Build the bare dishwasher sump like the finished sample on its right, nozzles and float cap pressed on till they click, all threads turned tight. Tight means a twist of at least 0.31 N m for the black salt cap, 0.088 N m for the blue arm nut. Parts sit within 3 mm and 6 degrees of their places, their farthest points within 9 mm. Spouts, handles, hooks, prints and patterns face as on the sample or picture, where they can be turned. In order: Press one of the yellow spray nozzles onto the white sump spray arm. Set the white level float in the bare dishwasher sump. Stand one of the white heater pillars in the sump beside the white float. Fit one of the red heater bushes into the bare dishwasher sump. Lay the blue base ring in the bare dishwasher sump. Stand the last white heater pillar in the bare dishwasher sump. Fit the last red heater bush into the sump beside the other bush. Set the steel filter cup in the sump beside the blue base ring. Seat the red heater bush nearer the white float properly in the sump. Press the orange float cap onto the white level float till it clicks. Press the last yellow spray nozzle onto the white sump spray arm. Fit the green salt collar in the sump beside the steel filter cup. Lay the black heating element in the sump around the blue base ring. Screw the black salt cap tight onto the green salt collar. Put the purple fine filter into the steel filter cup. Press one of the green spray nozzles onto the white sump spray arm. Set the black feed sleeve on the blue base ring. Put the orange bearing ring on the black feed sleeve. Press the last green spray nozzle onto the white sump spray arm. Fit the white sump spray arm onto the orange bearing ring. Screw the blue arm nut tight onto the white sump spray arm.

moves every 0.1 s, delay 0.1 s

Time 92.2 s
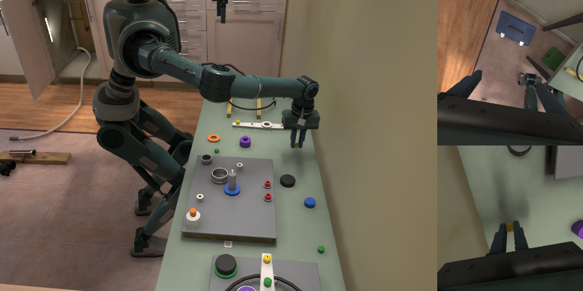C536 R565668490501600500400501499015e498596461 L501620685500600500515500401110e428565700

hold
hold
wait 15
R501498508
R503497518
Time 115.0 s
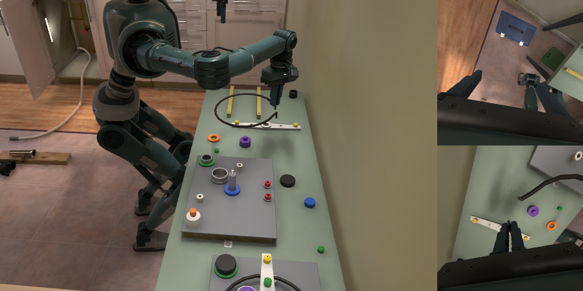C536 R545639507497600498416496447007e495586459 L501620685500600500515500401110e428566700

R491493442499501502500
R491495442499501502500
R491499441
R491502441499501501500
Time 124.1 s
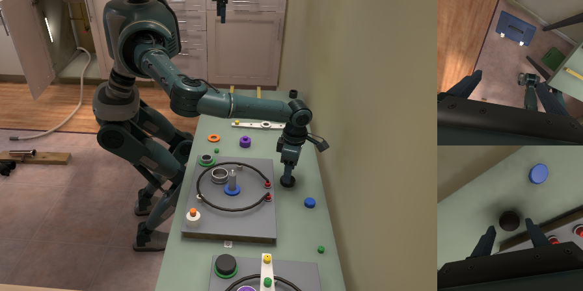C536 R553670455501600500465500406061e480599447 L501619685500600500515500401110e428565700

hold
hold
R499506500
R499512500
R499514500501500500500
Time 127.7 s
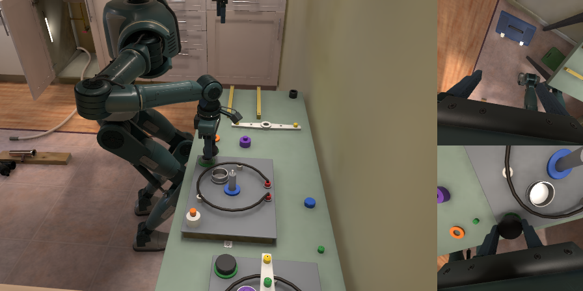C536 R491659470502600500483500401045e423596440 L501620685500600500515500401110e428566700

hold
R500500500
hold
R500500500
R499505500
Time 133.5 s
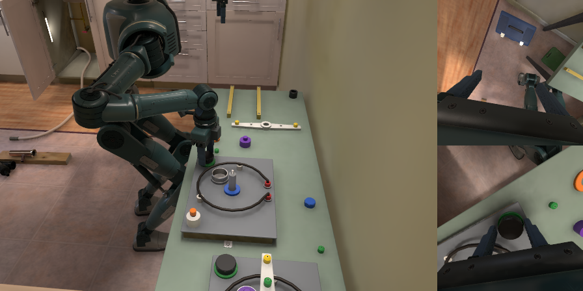C536 R489665470501600500527499596056e420603442 L501620685500600500515500401110e428566700

R500500500500442500500
R500500500500443500500e501498500
R500500500500443500500
R500500499500442500500e501497500
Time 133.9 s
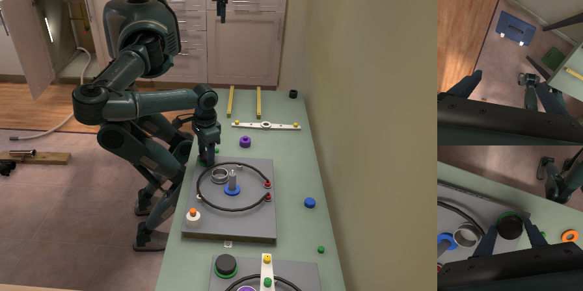C536 R489665471501600500447500585056e420601441 L501619685500600500515500401110e428565700

R500501500500442500500
R500500500500442500500e499496499
R500500500500442500500
R500500500500442500500e501498500
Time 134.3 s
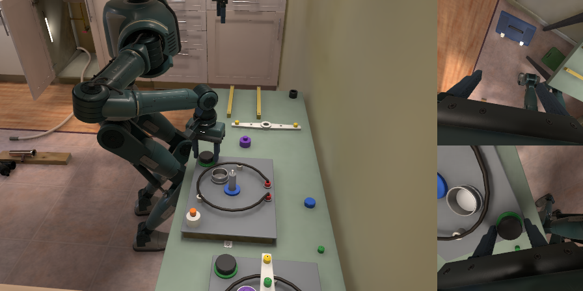C536 R489665470501600500402501519056e421599441 L501620685500600500515500401110e428565700

R500500500500443500500
R500500500500443500500
R500500500500442500500e502497500
R501500500500442500500
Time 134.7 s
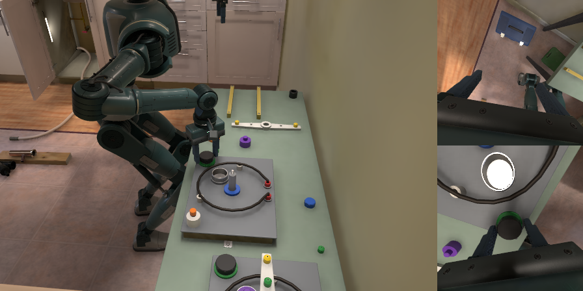C536 R489665470501600500419501441056e421597441 L501619685500600500515500401110e428565700

R500500500500442500500
R500500500500442500500e501496499
R500500500500446500500
R500500500500466500500
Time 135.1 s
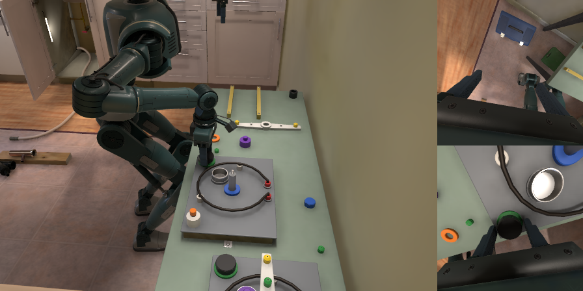C536 R489665470501600501490501401056e422595441 L501620685500600500515500401110e428566700

R500500500500486500500
hold
R500500500500500500480
hold
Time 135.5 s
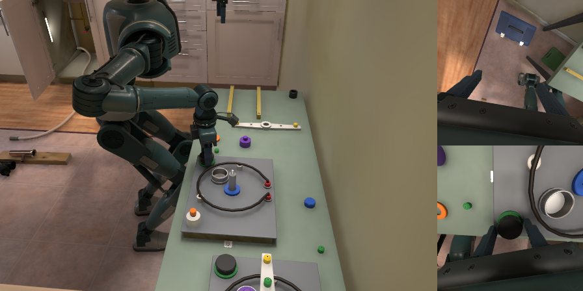C536 R489665470501600501521500402056e422594441 L501620685500600500515500401110e428566700

hold
hold
R500500500500504500500
R500500500500523500500e498504499
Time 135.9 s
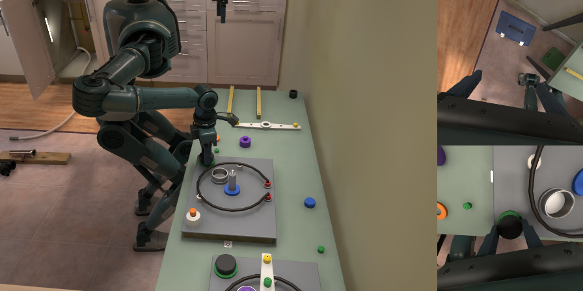C536 R489665470501600501521500402045e422594441 L501620685500600500515500401110e428566700

R500500500500544500500
R500500500500556500500e498504500
R500500500500558500500
R500500499500558500500e498506501 Le500500500
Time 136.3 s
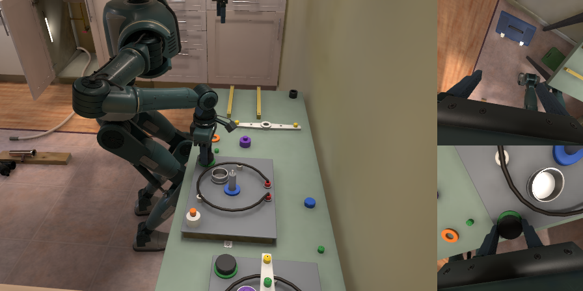C536 R489665470501600501469501405045e421595441 L501620685500600500515500401110e428566700

R500500499500558500500
R500500499500558500500e498507501
R500500499500558500500
R500500499500559500500e499506501
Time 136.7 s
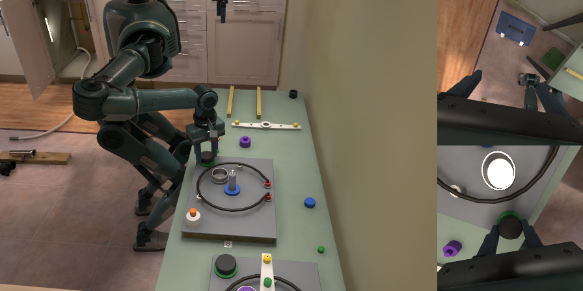C536 R489666471501600500409501459045e421597441 L501619685500600500515500401110e428566700

R500500499500559500500
R499500499500558500500e498505501
R499500499500558500500
R499500499500558500500e498506501
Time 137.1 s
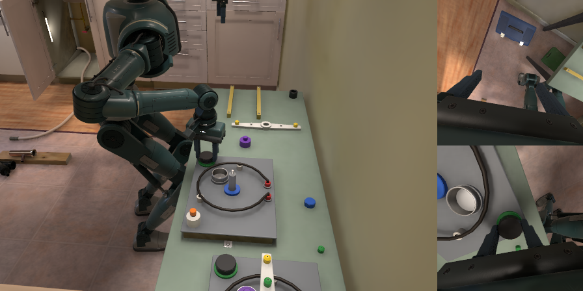C536 R489666471501600500408501540045e421599441 L501620685500600500515500401110e428565700

R499500499500558500500
R499500499500558500500e498505501
R499500499500559500500
R499500499500559500500e497506501
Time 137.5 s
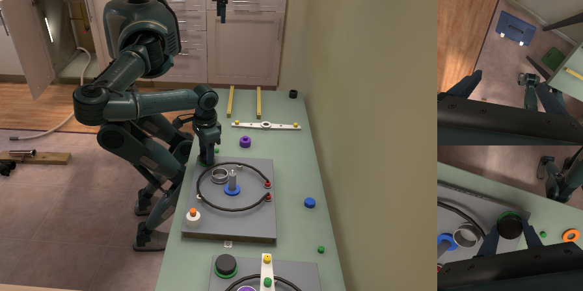C536 R489666471501600500467500594045e421601441 L501620685500600500515500401110e428566700

R499500499500558500500
R499500499500558500500e495508501
R499500499500559500500
R499500500500558500500e496508501
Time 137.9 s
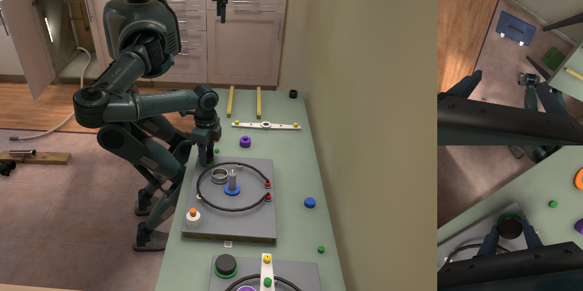C536 R489666470501600500548499588045e420603441 L501620685500600500515500401110e428565700

R499500500500558500500
R499500500500558500500e498509502
R499500500500558499500
R499500500500558499500e497509503
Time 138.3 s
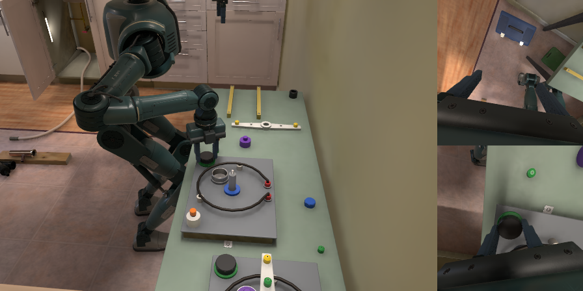C536 R489666470501600500597499523045e420606442 L501620685500600500515500401110e428566700

R499500500500558499500
R499500500500559499500e498508503
R499500500500555499500
R500500499500535499500
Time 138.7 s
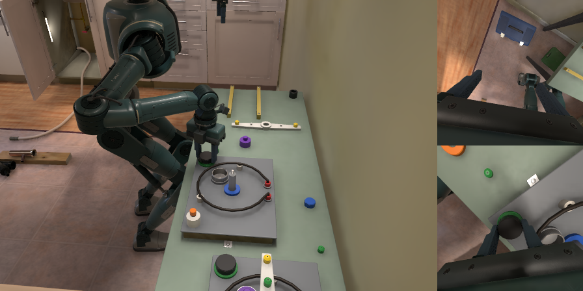C536 R489666470501600501583500444045e419609443 L501620685500600500515500401110e428566700

hold
R500500499499502500500
hold
hold
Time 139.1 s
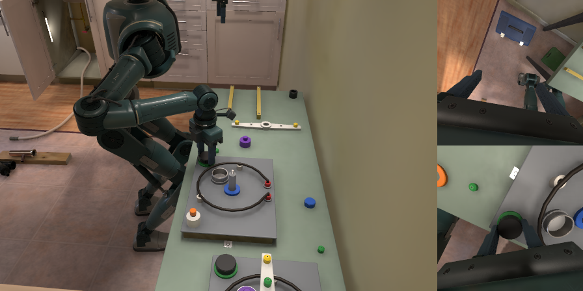C536 R489666471501600501561500421045e419610443 L501620685500600500515500401110e428566700

R500500499500500500510
hold
hold
hold
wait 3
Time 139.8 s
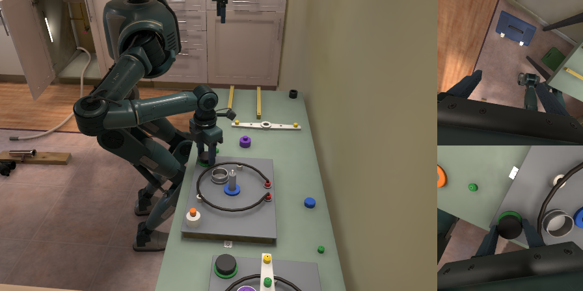C536 R489666470501600501561500421053e419610443 L501620685500600500515500401110e428566700

hold
R500499501500496500500e500504501
R500499501500477500500e500501500
R500500500500456499500
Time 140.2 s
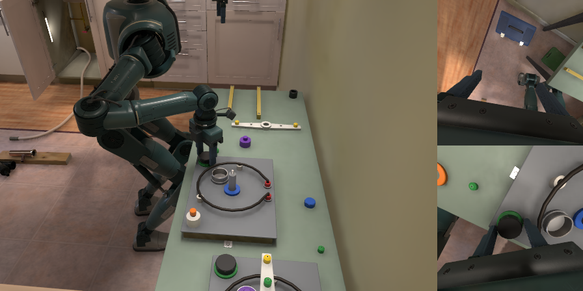C536 R489666470501600501565500424055e419610443 L501619685500600500515500401110e428565700

R500501500500444500500e500493498
R500500500499442500500
R500500500500442500500e500492498
R500500500500442500500e501494499
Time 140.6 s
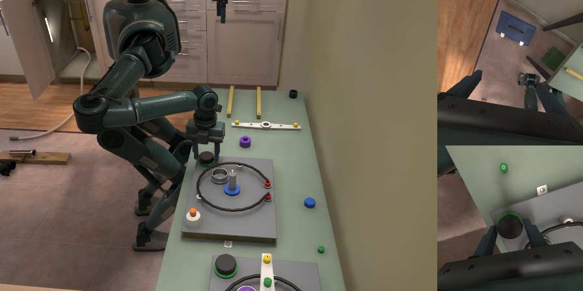C536 R489666470501600500600499492055e419608442 L501620685500600500515500401110e428566700

R500500500500442500500
R500500500500442500500e501495499
R500500500500441500500
R500500500500442499500e500495500
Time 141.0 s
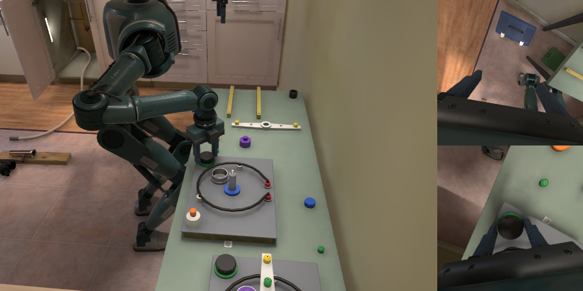C536 R489666470501600501573499568055e420605442 L501620685500600500515500401110e428565700

R500500500500442499500
R500500500500442500500e501495499
R500500500499442500500
R500500500500442500500e500495499
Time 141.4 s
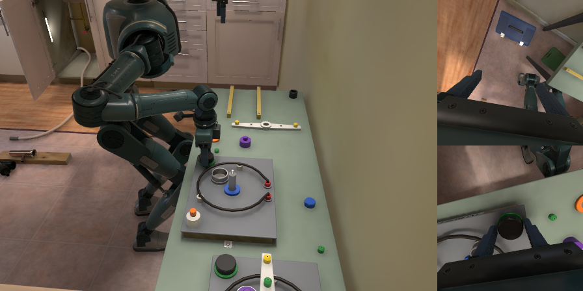C536 R489666470501600500499500600055e420602441 L501620685500600500515500401110e428566700

R500500500500442500500
R500500500500442500500e502497500
R500500500500442500500
R500500500500442500500e502497500
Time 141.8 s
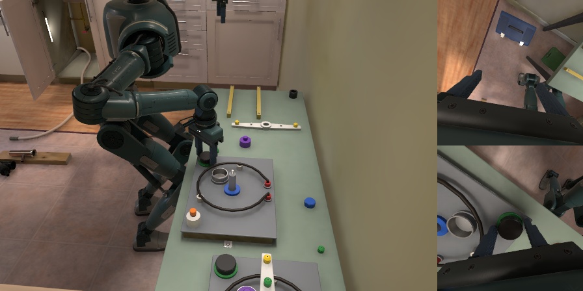C536 R489666470501600500425501566055e420600441 L501619685500600500515500401110e428566700

R500500500500441500500
R500500500500441500500e502498500
R500500500500442500500
R500500500500442500500
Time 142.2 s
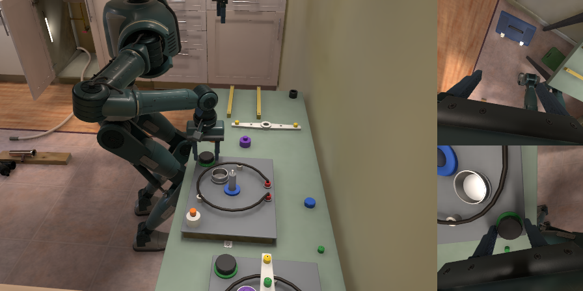C536 R489666470501600501401501489055e421598441 L501620685500600500515500401110e428565700

R500500500500442500500e502496500
R500500500500442500500
R500500500500442500500e499497499
R500500500500442500500
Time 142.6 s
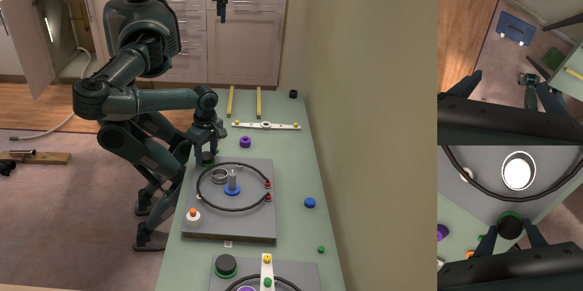C536 R489666470501600501441501419055e421596441 L501619685500600500515500401110e428565700

R500500501500442500500e500497499
R500500500500446500500
R500500500500465499500
R500500500500486500500
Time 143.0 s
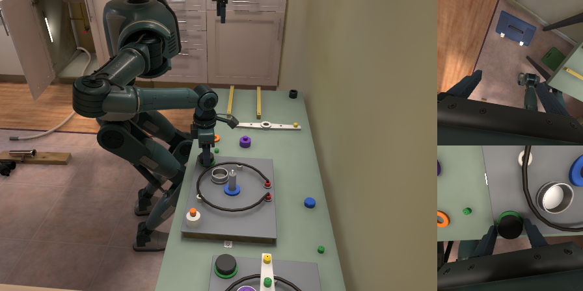C536 R489666470501600501515501401055e422595441 L501619685500600500515500401110e428566700

hold
R500500500500500500477
hold
hold
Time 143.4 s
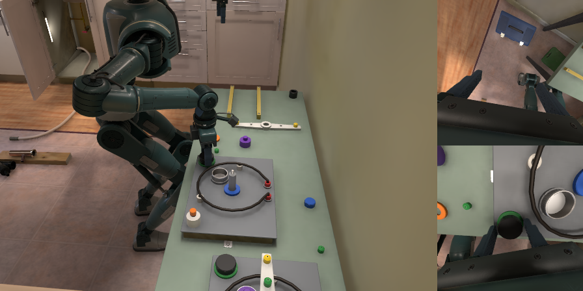C536 R489666470501600501521500402051e422594441 L501620685500600500515500401110e428566700

hold
hold
hold
R500500500500522500500e500504500
R500500500500544500500
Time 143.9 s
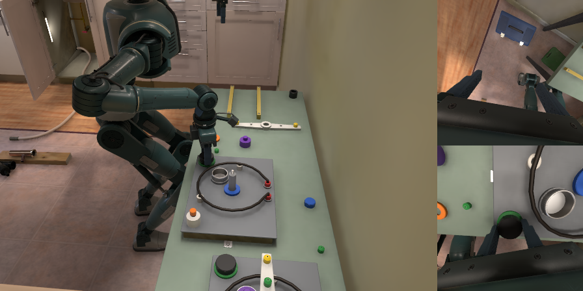C536 R489666470501600501521500402046e422594441 L501620685500600500515500401110e428566700

R500500500500554500500e499504499
R500500500500555500500
R500500499500555500500e499505501
R500500499500555500500
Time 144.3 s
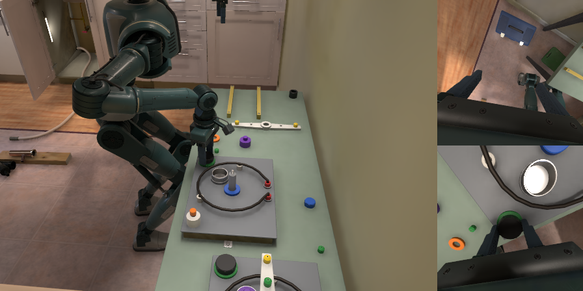C536 R489666471502600500453501411046e421596441 L501620685500600500515500401110e428566700

R500500499500555500500e498506501
R500500499500555500500
R500500499500556500500e500506501
R500500499501556500500
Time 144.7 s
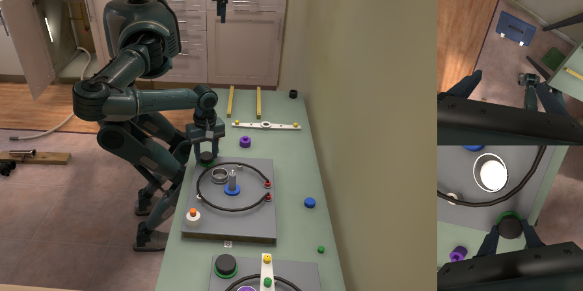C536 R489666471502600500405502470046e421597441 L501619685500600500515500401110e428566700

R500500499501555500500e498506501
R499500499500555500500
R499500499500555500500e497505501
R499500499500555500500
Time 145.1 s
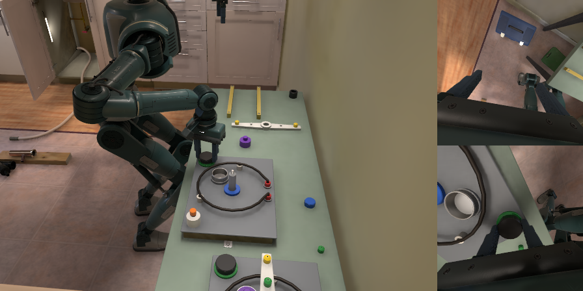C536 R489666471502600500412501547046e421599441 L501620685500600500515500401110e428566700

R499500499500555500500e498505501
R499500499500556500500e497507501
R499500499500556500500
R499500499500555500500e498506501
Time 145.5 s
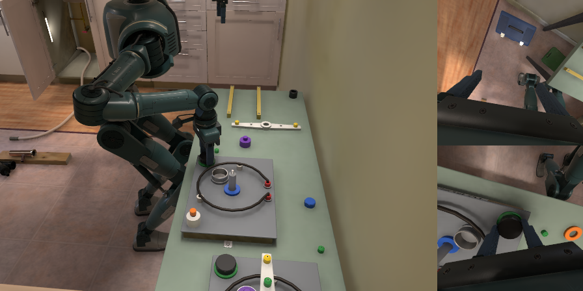C536 R489666471502600500472500596046e420601441 L501620685500600500515500401110e428566700

R498500499501555500500
R498500499501555500500e496506502
R498500500501555500500e496507502
R499500500501555500500
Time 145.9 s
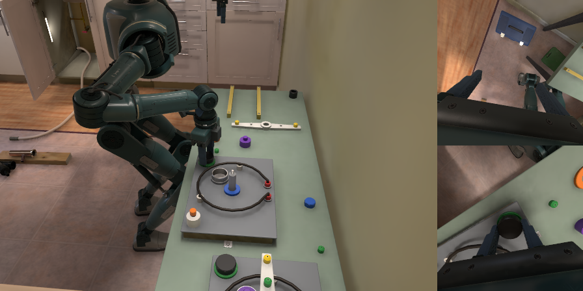C536 R489666470502600500548499588046e420603442 L502620685500600500515500401110e428566700

R499500500501556500500e498508502
R499500500501556500500
R499500500501555500500e497508502
R499500500501555499500
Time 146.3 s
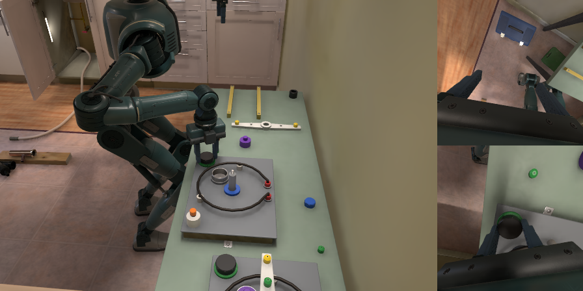C536 R489666470501600500596499527046e420606442 L501619685500600500515500401110e428565700

R499500500501555499500e496508503
R499500500500551499500
R499500500500533499500
R500500500500514499500
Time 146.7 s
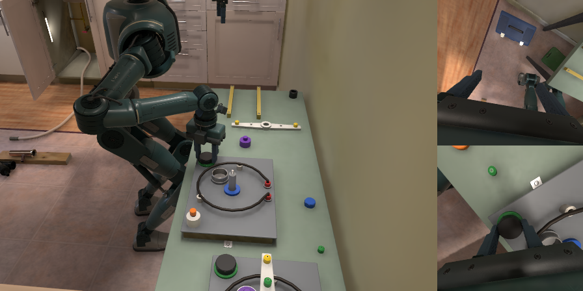C536 R489666470501600500588499453046e419608442 L501620685500600500515500401110e428566700

hold
hold
R500500500500499499510
Re498505502
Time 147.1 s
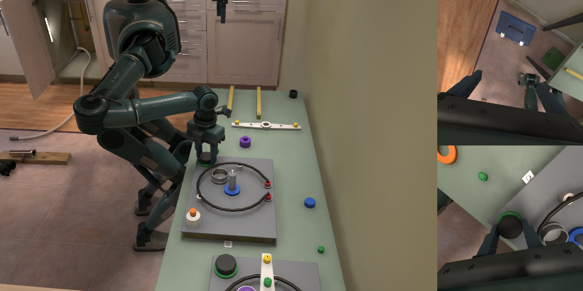C536 R489666470501600501582500442046e419608443 L501620685500600500515500401110e428566700

hold
hold
R500500500500496500500
R500500500500477500500
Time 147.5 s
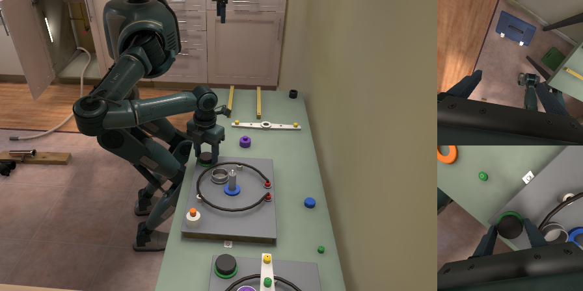C536 R489666470502600501582499443056e419610443 L501620685500600500515500401110e428565700

R500500500499457500500e501493498
R500500500499446500500
R500500500500443500500e502494499
R500500500500443500500
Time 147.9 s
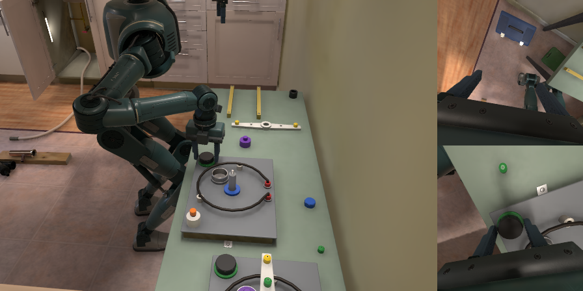C536 R489666470502600500599498490056e419607442 L501620685500600500515500401110e428566700

R500500500500443500500e500495499
R500500500500442500500
R500500500500442500500e500495499
R500500500500443500500
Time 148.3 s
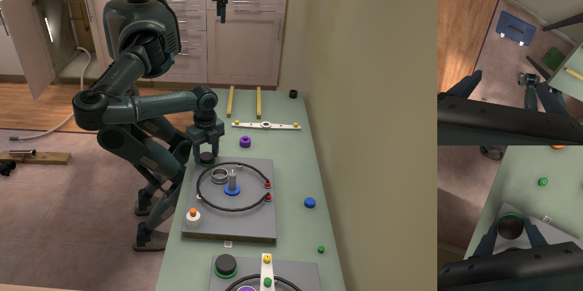C536 R489666470501600501575499566056e420604442 L501619685500600500515500401110e428565700

R500500500500443500500e501495499
R500500500500443500500
R500500500500443500500e499497499
R500500500500443500500
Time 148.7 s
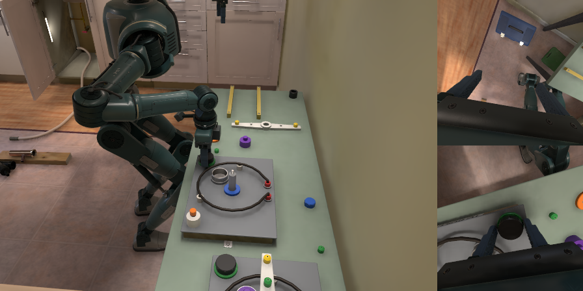C536 R489666470501600501503499600056e420602441 L501620685500600500515500401110e428566700

R500500500500443500500e500495499
R500500500500443500500
R500500500500443499500e499496500
R500500500500443499500
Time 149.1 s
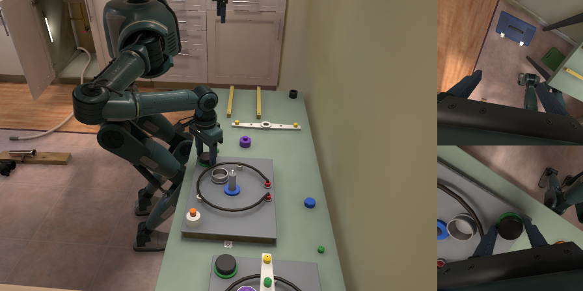C536 R489666470501600501429500570056e421599441 L501619685500600500515500401110e428565700

R500500500500442500500e502498500
R500500500499442500500
R500500500499447500500e502498500
R500500500500466500500
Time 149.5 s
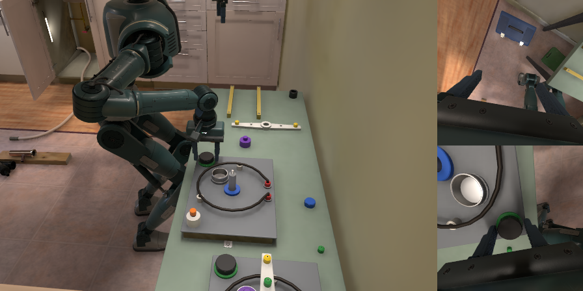C536 R489666470501600500400501496056e421598441 L501619685500600500515500401110e428565700

R501500500500486500500
R500500500
R500499500500500500477
R500500500
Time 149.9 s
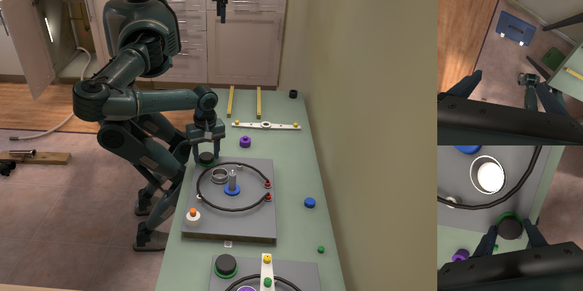C536 R489666470502600500406501465056e421598441 L501620685500600500515500401110e428565700

hold
hold
hold
hold
R499500500500523500500
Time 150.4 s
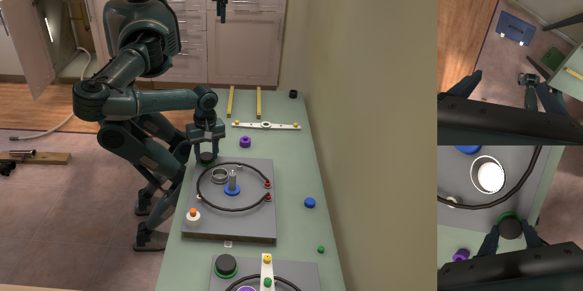C536 R489666470502600500406502466045e421598441 L501620685500600500515500401110e428565700

R499500500500546500500e498502500
R499500500500557500500
R499500500501557500500e499507502
R500500500501557500500
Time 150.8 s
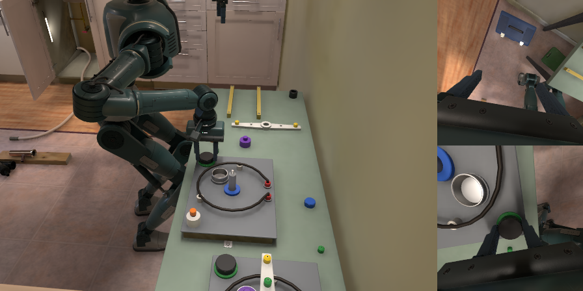C536 R489666470502600500401502517045e421598441 L501620685500600500515500401110e428566700

R500500500501557500500e499506501
R500500500500558500500
R500500500501557500500e497508501
R500500500501557500500
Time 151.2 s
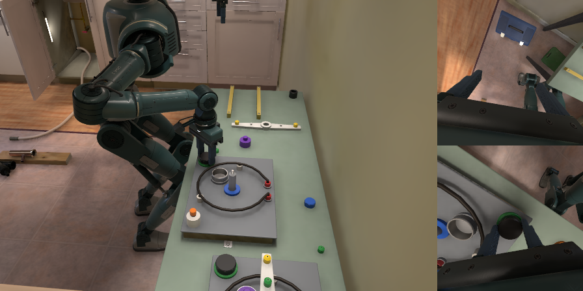C536 R489666470501600500445501583045e421600441 L501620685500600500515500401110e428566700

R500500499501558500500e497506501
R500500499501557500500e498508502
R500500499501557500500
R500500499501558500500e497505501
